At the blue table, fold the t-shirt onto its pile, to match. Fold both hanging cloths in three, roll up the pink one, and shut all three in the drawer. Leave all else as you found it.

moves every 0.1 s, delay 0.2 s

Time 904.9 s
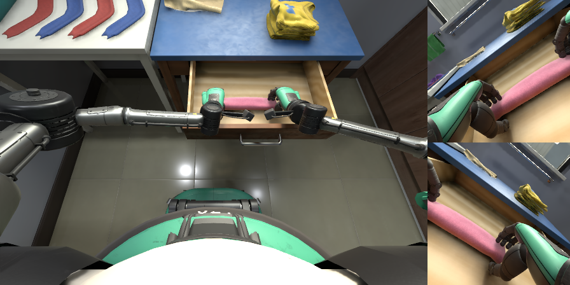C570 R559631336493596525500475597044t515517624i521576625m504576625r487576621l472577609e621554250 L507631336507596526500526403044t515483624i521424626m504423625r487424621l473422609e422567285 E500556

R500500496496500500500 L500500495496500500500
R500500496496500500500 L500500496496500501500m501501500
R500500497496500500500 L500500497496500501500
R500500498496500500500i500499501 L501500498496500500500i501501500m500501500
R500499499496500500500 L500500499496500500500
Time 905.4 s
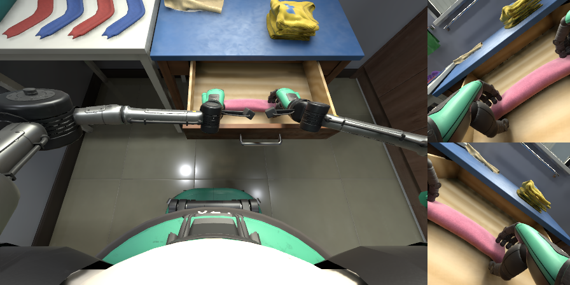C570 R559631334493598519500481598042t515518624i521576625m504576625r488576621l472578609e622553251 L507631334507598519500519402042t515482624i521425625m504424625r487424621l473422609e422566285 E500556

Rm500499500 Lm500501500
hold
hold
R500499499497500500500 L500499499497500500500
R500499498494500500500 L500499498493500500500i499500500
